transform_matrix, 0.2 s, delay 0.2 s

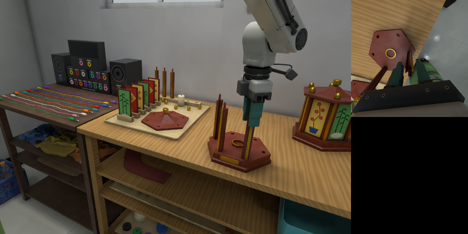R 481 -467 168, 2 -4 -100, -84 -55 0, 34. Base. Camera -140 -537 415, 82 42 -39, 46 -89 3
matrix: 0.546 -0.837 0.022 0.481 -0.837 -0.546 -0.036 -0.467 0.042 0.001 -0.999 0.168; gripper: 0.034
base: 0.000 0.000 0.000

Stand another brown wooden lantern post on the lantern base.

matrix: 0.531 -0.847 0.023 0.494 -0.846 -0.532 -0.039 -0.453 0.045 0.001 -0.999 0.247
